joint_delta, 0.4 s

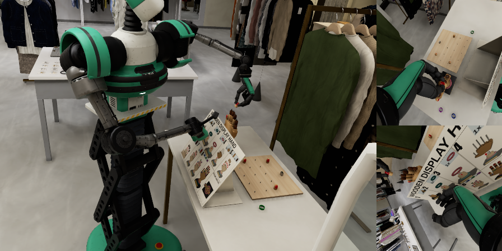R joints 34 -1 -86 85 75 -46 85, 116 306 248, -80 60 -8, 39 41 -83, 28, tips 15 25 124, 21 69 125, 4 68 125, -12 69 122, -28 71 109. L joints 90 131 -107 102 103 -62 -6, 147 575 300, -27 -40 -88, -86 -31 41, 6, tips 15 -35 124, 24 -55 125, 6 -58 125, -10 -43 56, -22 -42 51. Torso joints 450. Base. Camera 909 -697 937, -57 67 -48, 72 69 10

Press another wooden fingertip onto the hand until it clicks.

R500500500500500500500501t500500500m500500500r500500500l500500500 L552612478540511561288494t502488496i499506498m500507497r500500500l500500500 B500500500
